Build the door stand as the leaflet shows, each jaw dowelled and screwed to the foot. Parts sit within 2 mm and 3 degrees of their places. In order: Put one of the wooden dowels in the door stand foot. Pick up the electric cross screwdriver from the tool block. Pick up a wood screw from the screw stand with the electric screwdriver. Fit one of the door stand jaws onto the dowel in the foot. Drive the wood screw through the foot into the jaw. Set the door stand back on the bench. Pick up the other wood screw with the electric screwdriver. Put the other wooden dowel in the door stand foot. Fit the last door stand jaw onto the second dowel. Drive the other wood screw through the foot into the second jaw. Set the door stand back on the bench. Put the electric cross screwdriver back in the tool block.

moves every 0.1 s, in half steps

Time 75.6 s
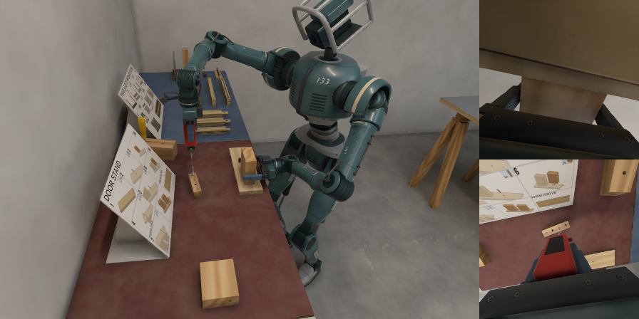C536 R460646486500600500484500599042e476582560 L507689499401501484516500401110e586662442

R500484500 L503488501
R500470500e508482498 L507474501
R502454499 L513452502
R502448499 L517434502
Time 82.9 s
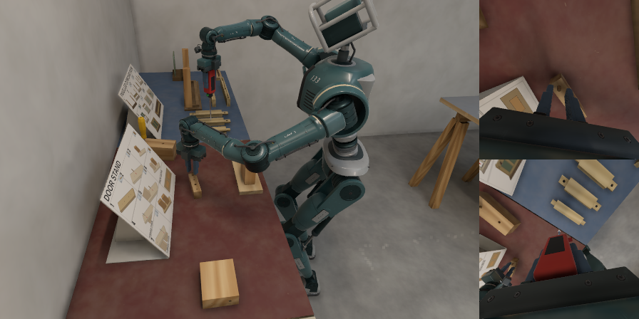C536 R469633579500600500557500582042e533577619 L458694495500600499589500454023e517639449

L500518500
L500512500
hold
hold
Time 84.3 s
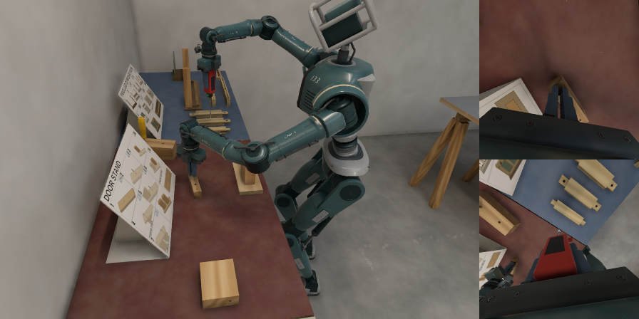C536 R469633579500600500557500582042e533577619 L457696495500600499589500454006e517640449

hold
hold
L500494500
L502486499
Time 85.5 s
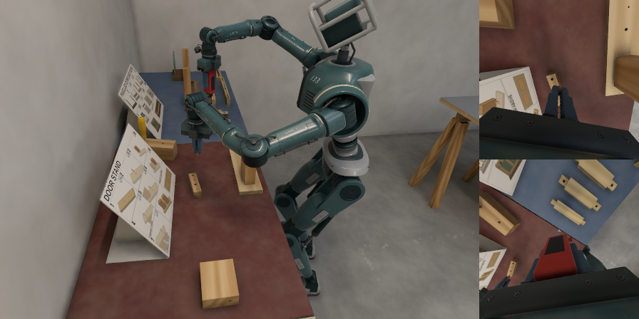C536 R469633579500600500557500582042e533577619 L465670500499600500598501481006e515632446

L587482558501450497500e499482489
L598494566501448497500e496484497
L604500572501448497500e493486508
L604502572502448499500e491488516
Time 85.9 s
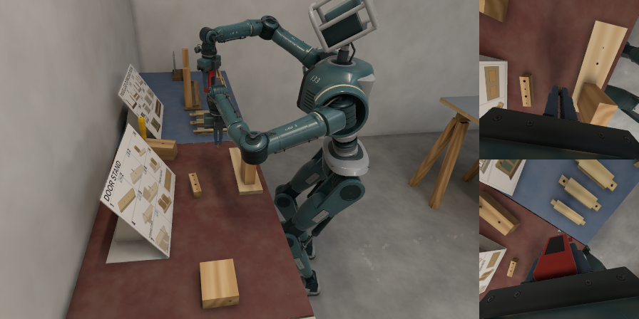C536 R469633579500600500557500582042e533577619 L485668513499600500598501518006e515628445

L604504572502450499500e488494529
L600508569501450497500e486492534
L585522559501448497500e489502535
L568540548502448499500e496524531
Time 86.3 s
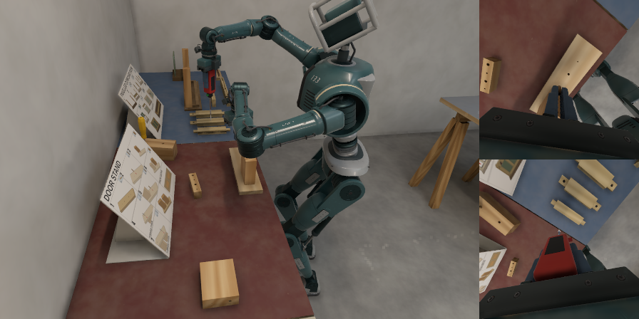C536 R469633579500600500557500582042e533577619 L503670525499600500587501549006e512626451

L546566532502452499500
L526580520502458499500
L511584508500468500500
L504574503500480500500
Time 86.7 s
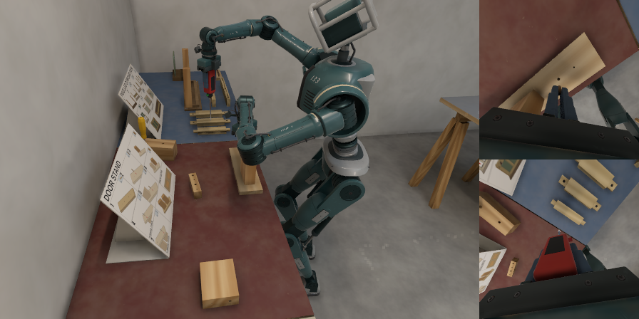C536 R469633579500600500557500582042e533577619 L510687529500600500568500574006e514636455

L500554500500490500500
L500536500
L500516500
hold
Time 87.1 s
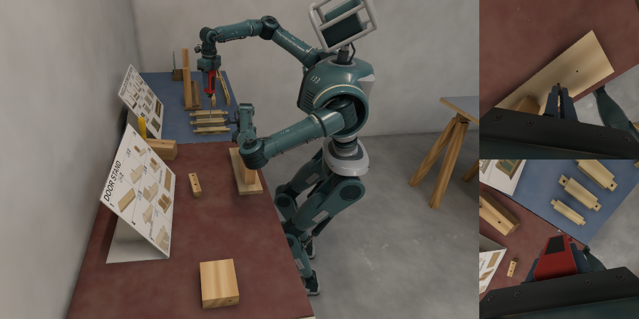C536 R469633579500600500557500582042e533577619 L510694530500600500566500575006e516640455

L500500500
hold
hold
L500504500502500499500
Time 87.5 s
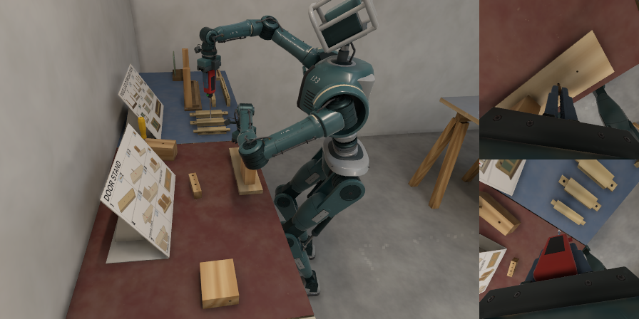C536 R469633579500600500557500582042e533577619 L510694530500600500566500575006e516640455

L499506498
L498508496501498497500
L499510498
L500512500
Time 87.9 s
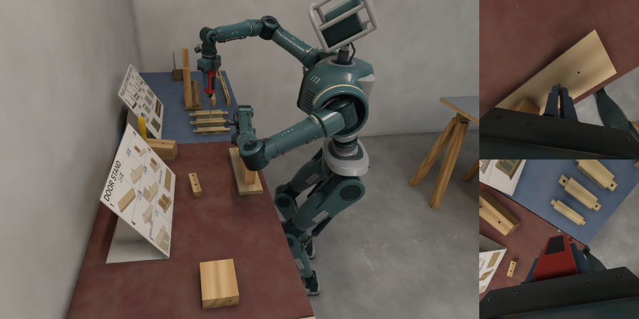C536 R469633579500600500557500582042e533577619 L509696529501600501565499576006e516641454

L500512500
L500514500
L502518499
L500520500
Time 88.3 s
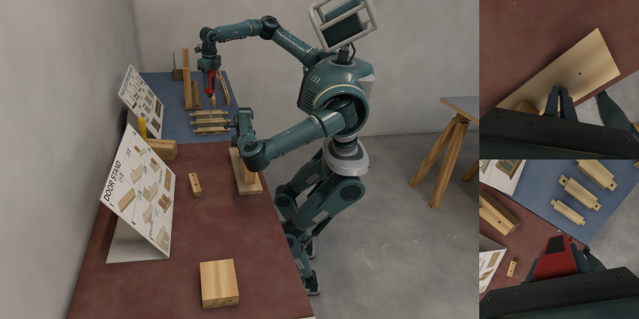C536 R469633579500600500557500582042e533577619 L509698529501600501565499576006e517642454

L500524500
L500526500
L502526499
hold
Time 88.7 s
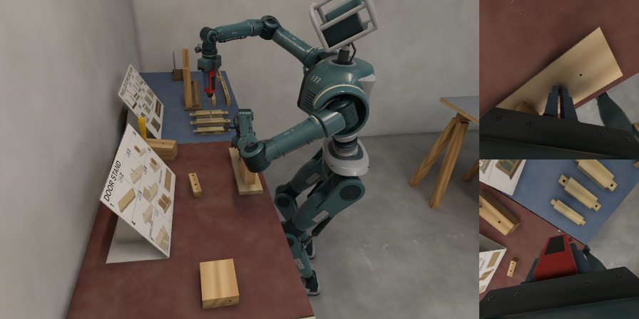C536 R469633579499600500557500582042e533577619 L509700529501600501565499576006e517643454

hold
L502520499
hold
hold
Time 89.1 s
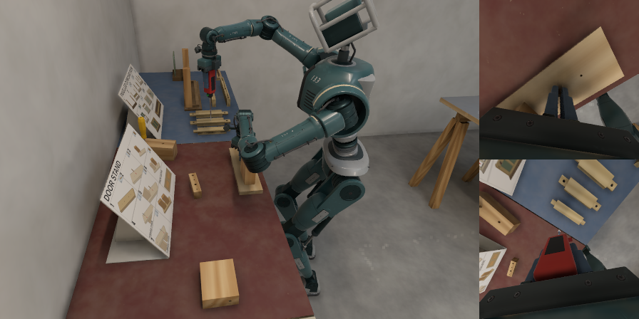C536 R469633579500600500557500582042e533577619 L510701529501600500565499576006e517643454

L500510500
L500506500
L500496500
L500490500
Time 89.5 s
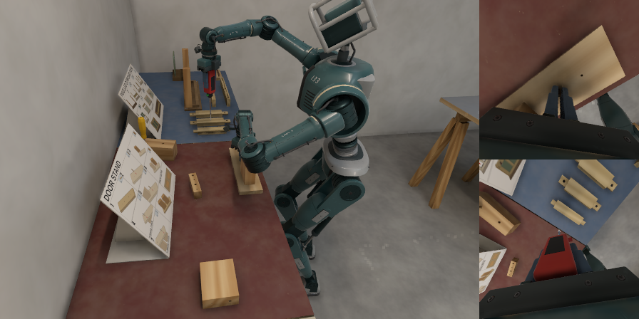C536 R469633579500600500557500582042e533577619 L510701529501600500565499576006e517644454

L500486500
hold
hold
hold
hold
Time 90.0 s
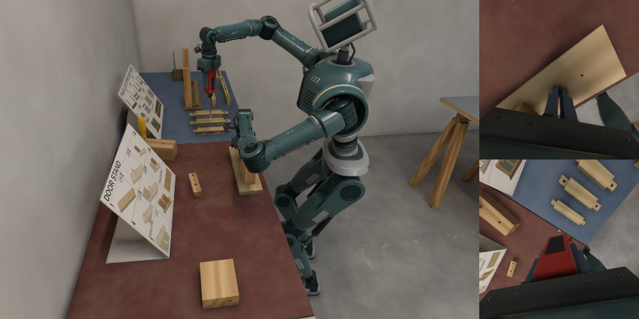C536 R469633579500600500557500582042e533577619 L510700529501600501565499576006e517643454

L501500502
hold
L500500500500500500518
hold
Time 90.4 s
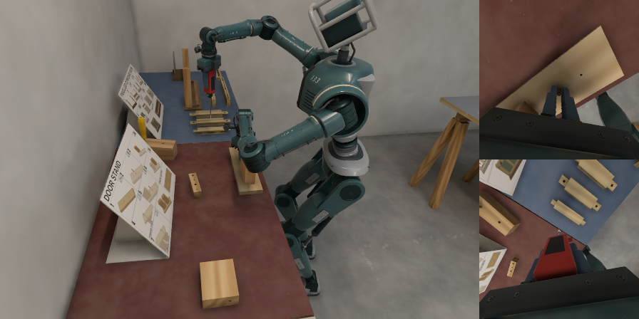C536 R469633579500600500557500582042e533577619 L509700529501600501565499576015e517643454

hold
hold
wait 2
L500490500
L500476500500502500500
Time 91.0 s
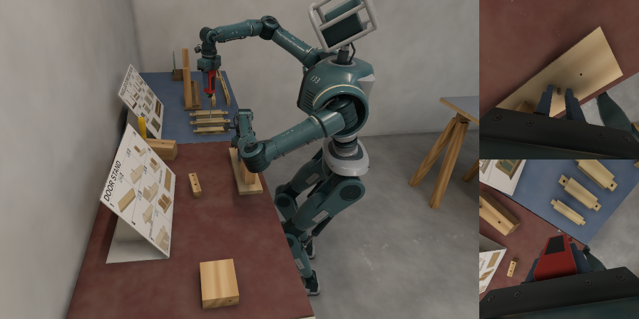C536 R469633579500600500557500582042e533577619 L509699529501600501565499576024e517643454

L488458495501504502500
L474446489503506505500
L450440479504508512500e490458473
L430442467504512516540e494454463
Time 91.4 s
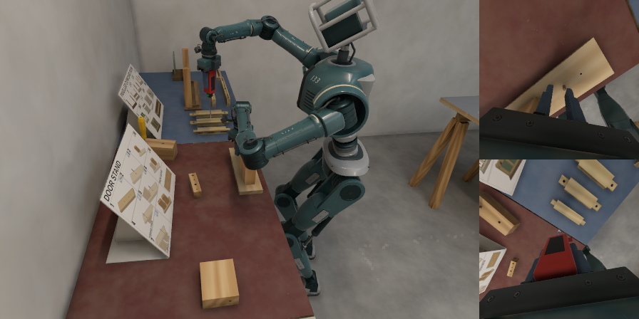C536 R469633579500600500557500582042e533577619 L506690528499600502567499574024e515637451

L411446456504516520540e501458454
L401452446503516523540e506462452
L398454439500516525540e509462452
L397454434497514524540
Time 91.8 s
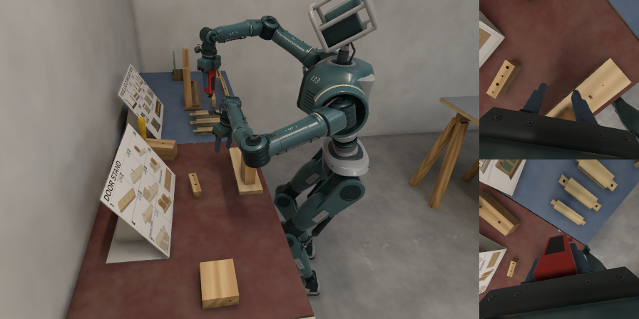C536 R469633579500600500557500582042e533577619 L484678516482598506575510565054e516628442

L404454429492512523540
L408456424488510520540
L412454420485510519537
L415454416484508517500
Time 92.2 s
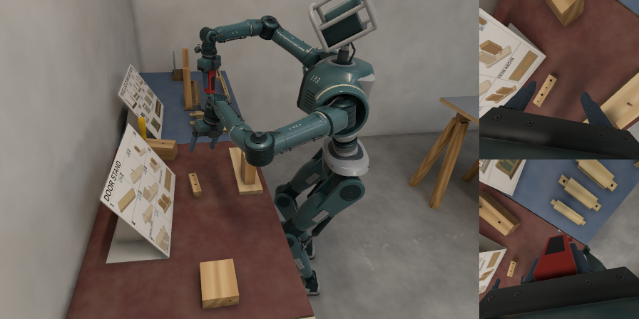C536 R469633579500600500557500582042e533577619 L464669501468595501578526557090e518622435

L418454410481508515500
L425456406477506512500
L437462402475504509500e504468486
L447472399472504508500e510474481
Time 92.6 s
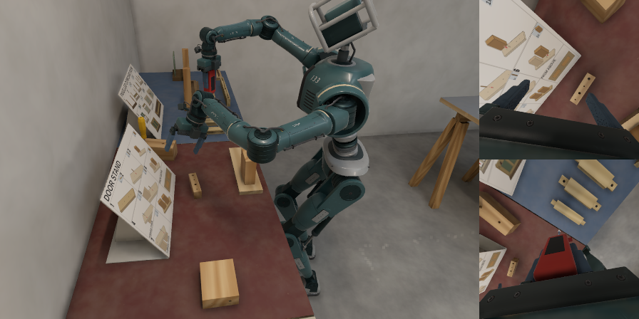C536 R469633579500600500557500582042e533577619 L448660481460591488578541548109e519616431

L466490393471504504500e515486476
L487510389469502501500e519494472
L507530385467502497500e528504463
L523542386468502494500e534504457
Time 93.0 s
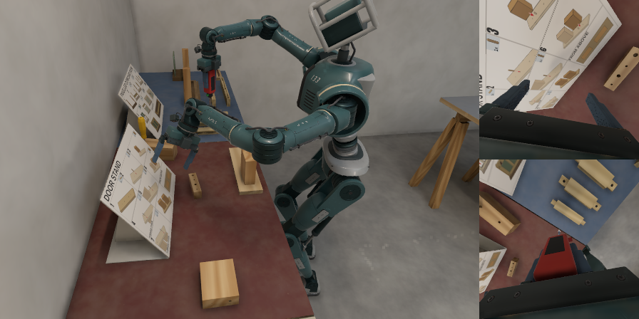C536 R469633579500600500557500582042e533577619 L444661458458586469578551536109e523614425

L537548386468500490500
L541544385467498488500
L547544387464498483500
L550542390465498480500
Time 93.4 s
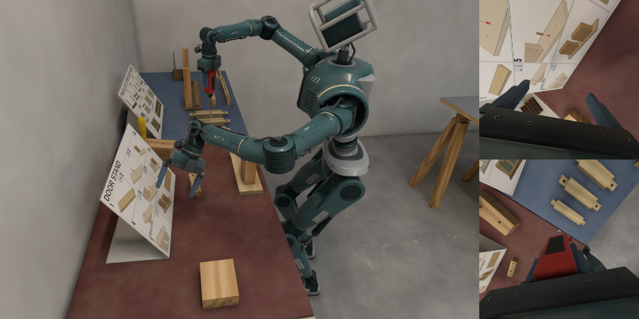C536 R469633579500600500557500582042e533577619 L453671434466579449583551523109e531616417

L557542390467498477500
L562538390468496474500
L567536395468494469500
L570534397468494465500e519502485
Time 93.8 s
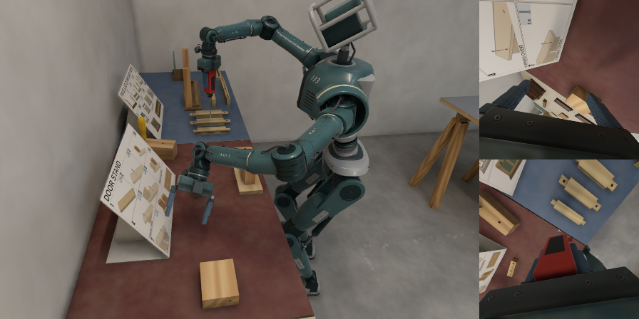C536 R469633579500600500557500582042e533577619 L465679411481570431591539514109e537618412

L576532399471494461500
L579528402471492459500
L577526414474492459500
L569520425479492464500
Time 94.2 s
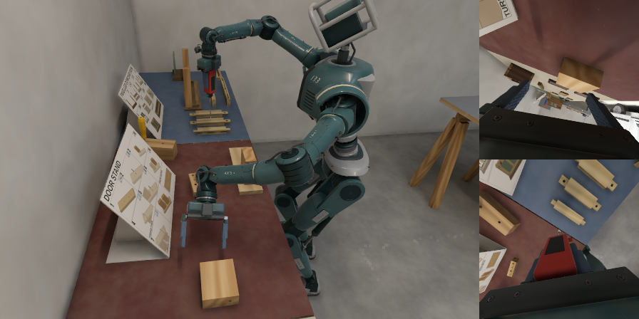C536 R469633579500600500557500582042e533577619 L481685391503556417598514513109e540619410

L554514444483492473500
L537508462490494481500
L518504483494498489500
hold
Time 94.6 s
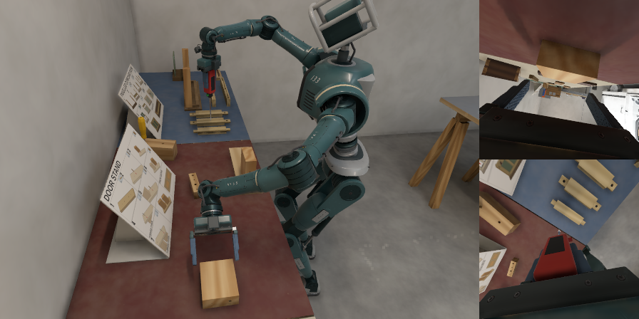C536 R469633579500600500557500582042e533577619 L489687383514548413599500516109e541621409

L500500500
hold
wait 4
L498500501
hold
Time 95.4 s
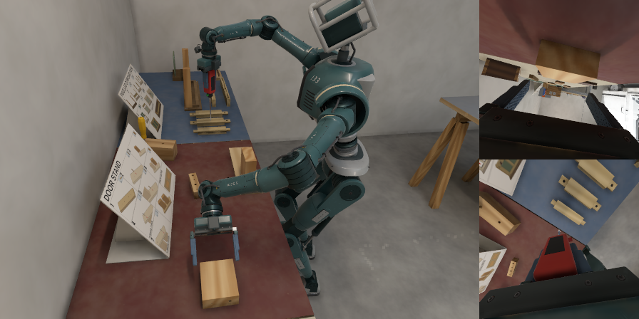C536 R469633579500600500557500582042e533577619 L489687382514547413599500516109e541621409

hold
hold
L503510496
L504520491500498500500
L509532486
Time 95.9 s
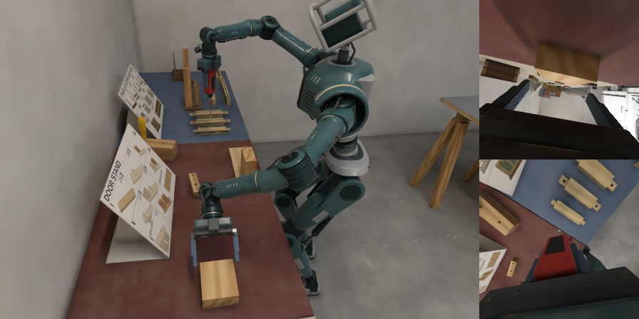C536 R469633579500600500557500582042e533577619 L490688382515547413599500516109e541622409

L509536484500496500500
L509534482
L504528482
L502524483
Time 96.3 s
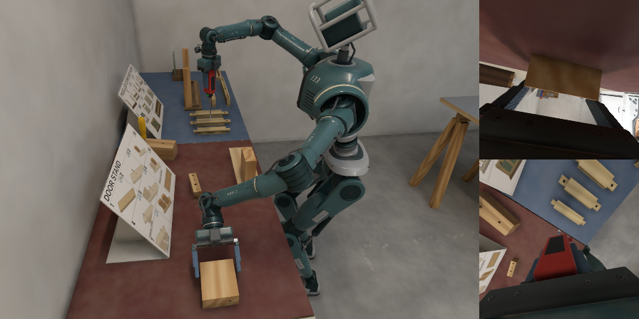C536 R469633579500600500557500582042e533577619 L491696378517547413598500519109e540625411

L504522482
L504520482
L504520482
L503520485
